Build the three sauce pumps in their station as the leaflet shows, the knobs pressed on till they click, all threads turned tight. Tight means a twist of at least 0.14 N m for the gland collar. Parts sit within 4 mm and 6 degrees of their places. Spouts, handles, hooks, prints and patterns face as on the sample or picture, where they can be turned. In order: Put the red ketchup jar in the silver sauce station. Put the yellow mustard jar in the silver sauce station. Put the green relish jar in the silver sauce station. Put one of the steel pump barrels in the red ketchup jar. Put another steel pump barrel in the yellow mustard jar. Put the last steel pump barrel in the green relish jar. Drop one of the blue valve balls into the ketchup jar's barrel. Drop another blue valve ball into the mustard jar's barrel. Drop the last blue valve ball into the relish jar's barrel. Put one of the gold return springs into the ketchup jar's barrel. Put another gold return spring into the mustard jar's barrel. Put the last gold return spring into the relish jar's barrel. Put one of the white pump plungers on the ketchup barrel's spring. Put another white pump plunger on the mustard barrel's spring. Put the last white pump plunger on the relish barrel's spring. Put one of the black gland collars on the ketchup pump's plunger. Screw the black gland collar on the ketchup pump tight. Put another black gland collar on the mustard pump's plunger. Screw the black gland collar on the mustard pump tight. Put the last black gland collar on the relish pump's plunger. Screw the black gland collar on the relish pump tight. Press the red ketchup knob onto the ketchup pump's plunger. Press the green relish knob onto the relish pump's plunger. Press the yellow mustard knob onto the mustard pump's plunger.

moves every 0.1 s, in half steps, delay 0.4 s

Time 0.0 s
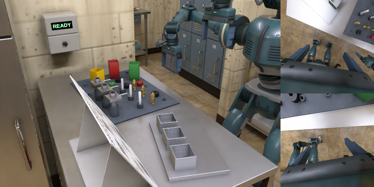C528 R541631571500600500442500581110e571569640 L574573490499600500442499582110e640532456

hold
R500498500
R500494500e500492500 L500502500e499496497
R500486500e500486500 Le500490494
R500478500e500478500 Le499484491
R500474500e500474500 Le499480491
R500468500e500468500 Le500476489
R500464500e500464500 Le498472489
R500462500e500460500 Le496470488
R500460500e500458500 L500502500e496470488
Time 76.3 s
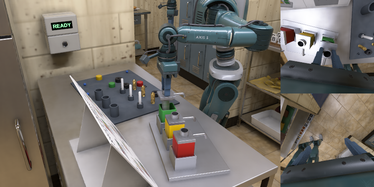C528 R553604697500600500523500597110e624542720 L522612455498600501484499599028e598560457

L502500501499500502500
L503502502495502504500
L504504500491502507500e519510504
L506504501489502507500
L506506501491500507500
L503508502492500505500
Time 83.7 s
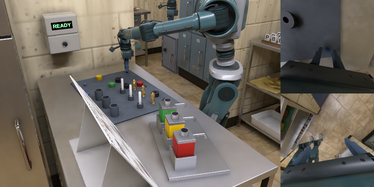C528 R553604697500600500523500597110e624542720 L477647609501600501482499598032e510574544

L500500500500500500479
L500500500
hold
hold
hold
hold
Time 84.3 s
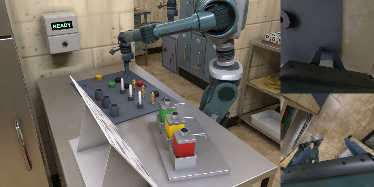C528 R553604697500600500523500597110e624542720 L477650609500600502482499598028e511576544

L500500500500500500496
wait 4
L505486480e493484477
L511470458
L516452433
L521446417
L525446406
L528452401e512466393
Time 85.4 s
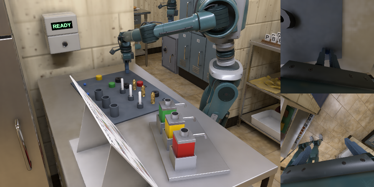C528 R553604697500600500523500597110e624542720 L477649608500600501482499598014e510575543

L528460398e521464394
L529466396
L528470393
L529474392
L530478390
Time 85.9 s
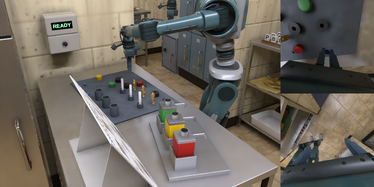C528 R553604697500600500523501597110e624542720 L483636586500600502482498598014e510566517

L529478392
L528476393
L530476394498502499500e574482421
L530478394
L528478393500500500500
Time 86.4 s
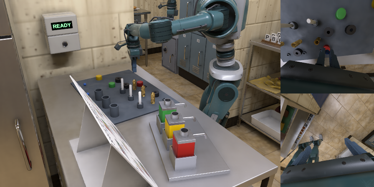C528 R553604697500600500523500597110e624543720 L491628558500600502482498598014e522561489

L528478393
L529478392
L528478393
L530476394
L530476394
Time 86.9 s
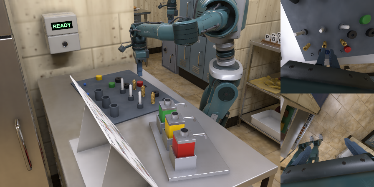C528 R553604697500600500523500597110e624542720 L498622529500600502483498599014e543558468

L529478392497500501500
L529478392
L529478392e575510495
L528480393e565510496
L528482393500502500500e553510501
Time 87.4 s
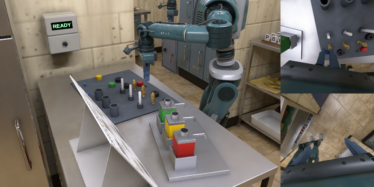C528 R553604697500600500523500597110e624542720 L506616500499600502483498599014e569558457

L529486392e550506502
L529490392e540502503
L530498390e533502503
L529504392e526506504
L529508392497500501500
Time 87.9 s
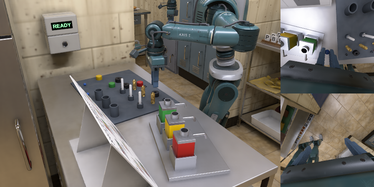C528 R553604697500600500523500597110e624542720 L514610471499600502484498599014e588560456

L529512392
L529512392
L527512391
L526512392
L526512397
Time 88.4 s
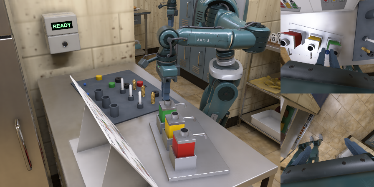C528 R553604697500600500523500597110e624542720 L522610442498600502484498599014e596561456

L521508417e469506498
L514506441e473502498
L507502469e484502500
L502500489e496498500
hold
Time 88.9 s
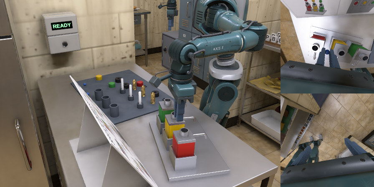C528 R553604697500600500523500597110e624542720 L530613414498600501484498599014e592560456

hold
hold
hold
hold
L501506503
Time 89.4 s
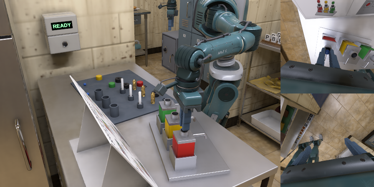C528 R553604697500600500523500597110e624543720 L532614405498600500484499599014e589560456

L502512504
L502514501
L500510500
L500506500
L500504500
hold
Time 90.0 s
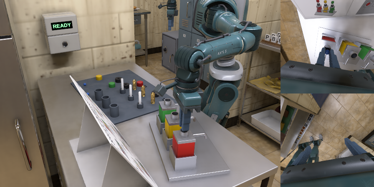C528 R553604697500600500523500597110e624543720 L532615406498600500484499599014e589560456

hold
hold
L500500500500500500510
L500500500500500500508
hold
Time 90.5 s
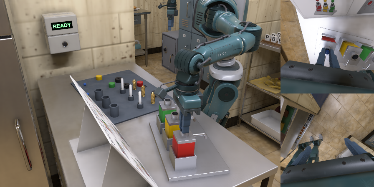C528 R553604697500600500523500597110e624543720 L532617406498600500484499599014e589560456

hold
hold
hold
L489486510
L477474524500500500511
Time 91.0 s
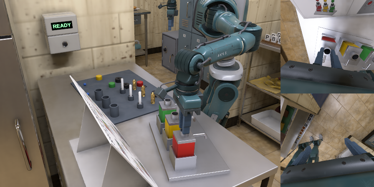C528 R553604697500600500523500597110e624543720 L532617406498600500484499599022e589560456

L459474546500498500500
L444482564500496500500
L434494577500496500500
L434504582500496500500
L435514583503496499500
L437520584503496499500
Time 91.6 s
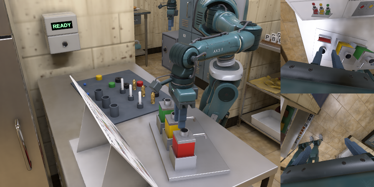C528 R553604697500600500523500597110e624543720 L528613411498600500483499599033e589560456

L437524584500496500500
L438526582500494500500
L436526581502494501500
L436528581502496501500
L436528578500496500500
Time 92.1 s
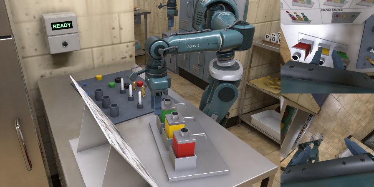C528 R553604697500600500523500597110e624543720 L510615432499600501480499598033e582559456

L432526576500494500500
L430526575500494500500e427498522
L427526573502496501500e425498525
Re500498500 L426526570502496501500e420496534
L424526567500496500500
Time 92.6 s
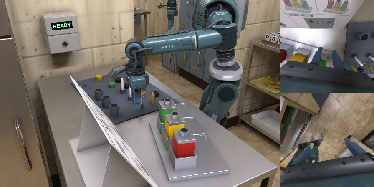C528 R553604697500600500523500597110e624543720 L493622454499600501475499597033e568559458

L420522562499496502500
L423524557
L435520543500498500500
L455516529500498500500
L476508514
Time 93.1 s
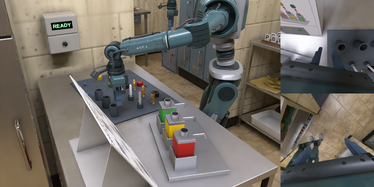C528 R553604697500600500523500597110e624542720 L473628473499600501471499596033e547559466

hold
hold
hold
hold
hold
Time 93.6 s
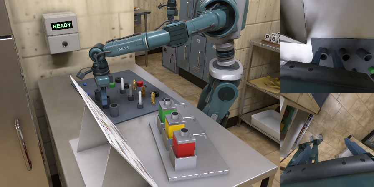C528 R553604697500600500523500597110e624542720 L459633484499600501469499595033e532561477

B504496496
B511488489
B519479482
B525473476
B529469473
B530468472
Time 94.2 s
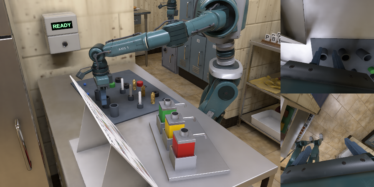C528 R553604697500600500524500597110e624542720 L458633484499600501469498595033e531561478

B528470473
B523475477
B517481483
B510489490
hold
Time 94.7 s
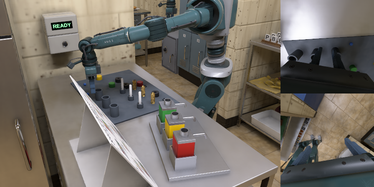C528 R554604719500600500532500595110e627542735 L441633515499600501477498597033e513561502

hold
hold
hold
hold
hold
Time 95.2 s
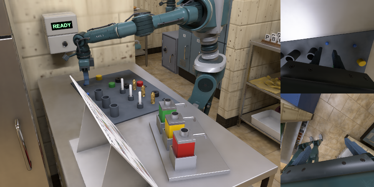C528 R555604733500600499537501593110e630542745 L431633536499600501483499598033e503561518

hold
L497522501
L492544503
L494562504
L497568501
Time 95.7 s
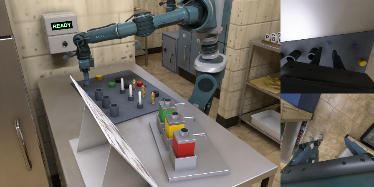C528 R555604732500600500537500593110e630542744 L432633535499600501483498598033e503561518

L500558500
L500536500
L500516500
hold
L500500500
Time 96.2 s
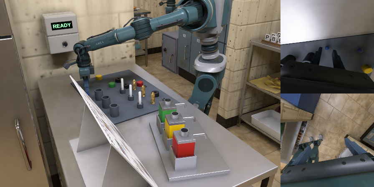C528 R555604732500600500537500593110e629542745 L430645535499600501483498598033e501566521

L500500500500500500478
hold
hold
hold
hold
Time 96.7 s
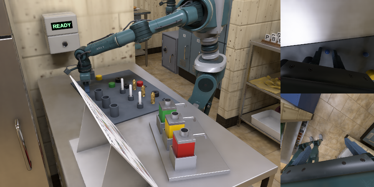C528 R555604732500600500537500593110e629542745 L430650535499600501483498598033e500569523

hold
L500500500500500500496
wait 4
L500476500
L503448497
L516426483
L531420467e536458448
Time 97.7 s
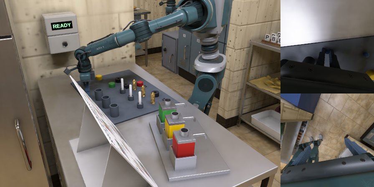C528 R555604732500600500537500593110e629542745 L430650535499600501483499598014e500569523

L548430446
L565446431
L574464420
L576476419
L576484419
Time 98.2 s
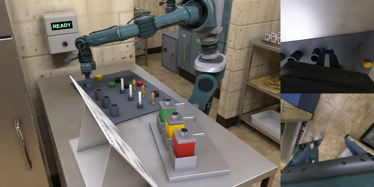C528 R555604732500600500537500593110e629542745 L435634530499600501483498598014e505562515

L576486419
L577486417
L577484417
L577484417500502500500e583504476
L577484417e583508482
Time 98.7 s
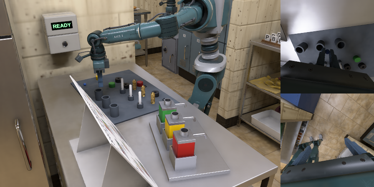C528 R555604732500600500537500593110e629542745 L455626509499600501483498598014e526559498

L577484417e580508485
L576484419
L576486419
L577484417498500499500
L577484417
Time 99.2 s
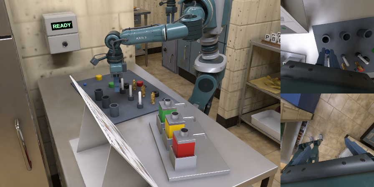C528 R555604732500600500537500593110e630542745 L475622487498600501484498599014e549559490

L577484417e553502502
L576486419e546502504
L577486417e538500502
L577484417e527496502
L577484417e524498505
